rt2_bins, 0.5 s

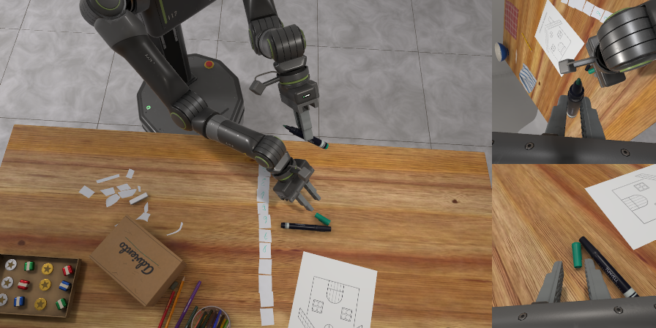R 812 -119 71, 73 16 -67, 22 -97 0, 27. L 703 -86 289, 65 -21 -73, -68 27 -69, 16. Camera 894 -454 1070, -27 25 -93, 66 75 1

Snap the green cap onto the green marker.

0 148 132 99 130 129 128 185 128 128 128 128 128 128 255
